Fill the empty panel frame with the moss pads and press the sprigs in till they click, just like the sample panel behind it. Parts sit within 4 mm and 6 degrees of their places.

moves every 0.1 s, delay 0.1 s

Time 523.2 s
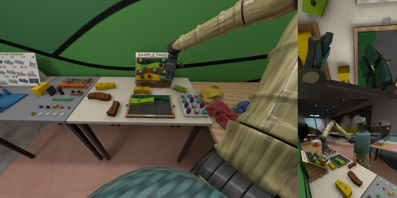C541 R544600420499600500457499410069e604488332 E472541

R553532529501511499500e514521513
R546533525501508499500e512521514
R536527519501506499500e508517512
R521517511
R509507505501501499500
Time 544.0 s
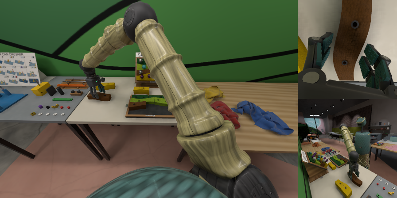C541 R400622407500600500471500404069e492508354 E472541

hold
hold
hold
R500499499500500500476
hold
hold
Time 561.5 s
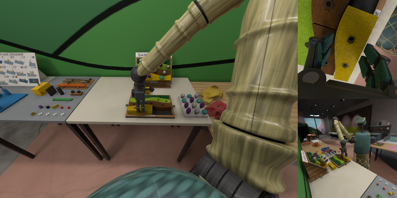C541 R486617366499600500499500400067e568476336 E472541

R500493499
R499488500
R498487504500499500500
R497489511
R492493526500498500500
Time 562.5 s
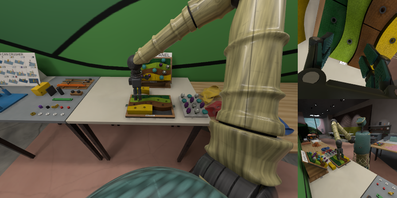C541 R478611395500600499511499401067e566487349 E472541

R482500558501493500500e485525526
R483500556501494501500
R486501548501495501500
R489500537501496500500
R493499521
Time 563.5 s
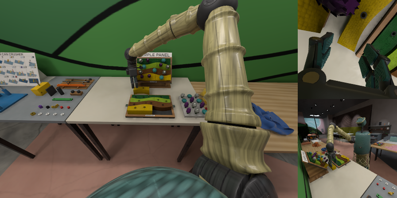C541 R470611425500600500522500403067e556499361 E472541

R500509500
R500512499
R500513499500500501500
R500512499
R500511500
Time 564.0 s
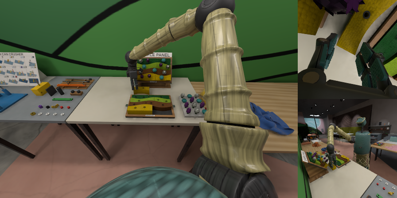C541 R470617425499600500523501403052e555501363 E472541

R500508500e500505504
R500504499e501504503
R500501499
hold
hold
R500500500500500500483
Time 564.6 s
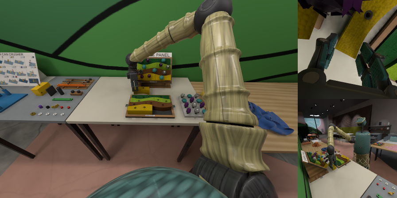C541 R470620425499600500523501403052e556503364 E472541

hold
hold
hold
R500495499
R500487499
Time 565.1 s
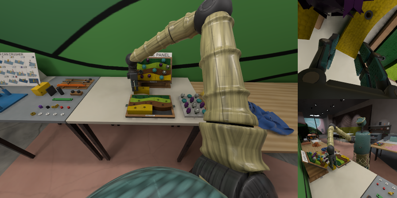C541 R470620425499600500523501403046e556503364 E472541

R503473497500505500500
R507459493500512499500
R514458485500521499500e513472476
R522468478500531499500
R529482474500539499500
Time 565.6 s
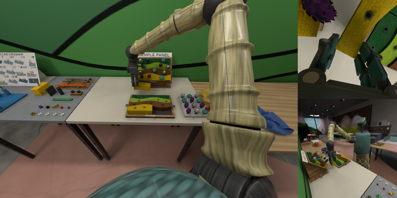C541 R475603421499600501499501400046e562490353 E472541

R533492470499544500500
R535498467499547500500
R536499466499548499500e501467461
R536499466499547499500e496468460
R535499467499547499500e492470458
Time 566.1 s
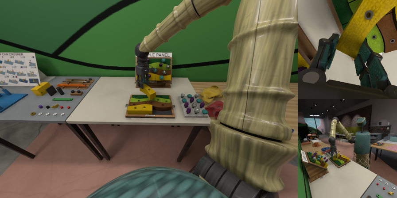C541 R493600404499600501424500435046e564472332 E472541

R536499467499548499500e488472457
R536499467499547499500e485473457
R536499467499547499500e482475458
R535499467499547499500e480479458
R535499467499547499500e478481459
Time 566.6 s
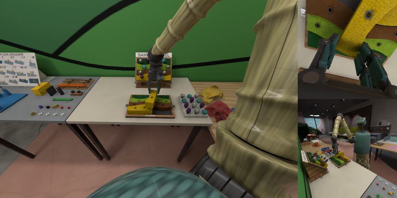C541 R512600386499600501402499520046e556458308 E472541

R535499467499547499500e477484461
R534499469499545499500e466486462
R531499471499542499500e449490464
R526501474499538499500e448494471
R521505479500531499500e464498484
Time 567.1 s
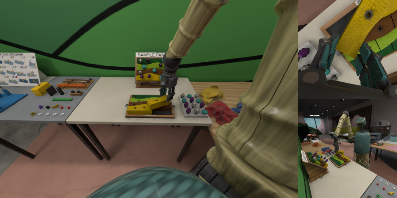C541 R531600369500600500450499587046e537451289 E472541

R516507486500522499500e480500495
R509506493499512500500e491501500
R503504497499505500500
R500501499
hold
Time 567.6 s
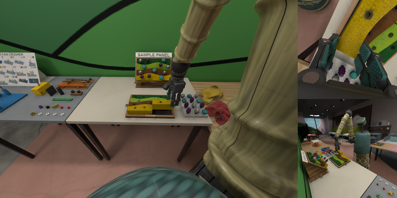C541 R536603364500600500478500597046e531452288 E472541

hold
R500500499
R500503499
R500504499
R500505499
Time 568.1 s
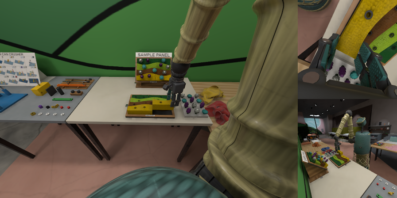C541 R537604363500600500477500597046e531452289 E472541

R500505500501500500500
R500505500
R500504499
R500505499
R500505499
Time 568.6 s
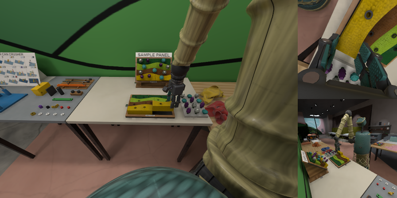C541 R537606363501600501477499597046e531452291 E472541

R500505500
R499504500
R499504500
R500505500
R500505500
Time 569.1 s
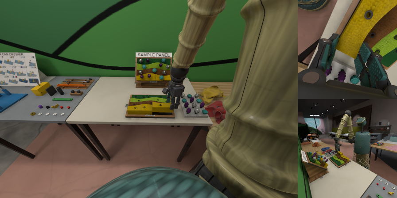C541 R537609363501600501477499597046e531453294 E472541

R500505499
R500505499
R499504500
R499504500
R500505500
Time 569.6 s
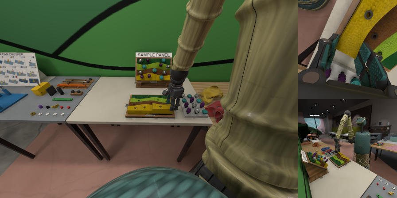C541 R537612363501600501477500597046e531454297 E472541

R500505500
R500504500
R500504499
R500505499
R499505500
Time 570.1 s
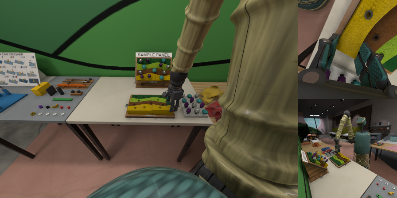C541 R537615363501600501477499597046e531455300 E472541

R499504500
hold
hold
hold
hold
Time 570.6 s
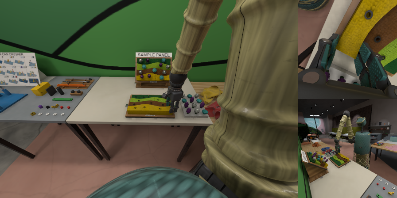C541 R537617363501600501477499597046e531456301 E472541

R500499500500500500514
R500499500500500500508
R500498500
R500497500
R502492500500499500500
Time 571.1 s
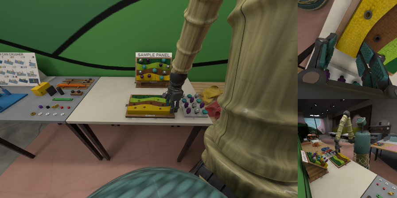C541 R537616363501600501477499597054e531455300 E472541

R506487501500496501500
R517485503500489501500
R530485505500482500500
R541491508500474500500
R548497510500468500500e550501504
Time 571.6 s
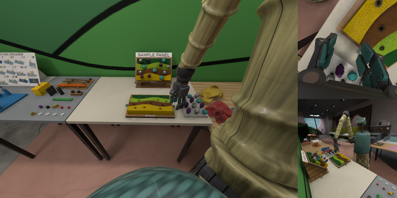C541 R549609366499600501452499588054e547453296 E472541

R551500510500464499500e536503507
R551500510500463499500e522504507
R550500509500462499500e517505508
R553500510500462499500e517505509
R554500511500464499500e518506510
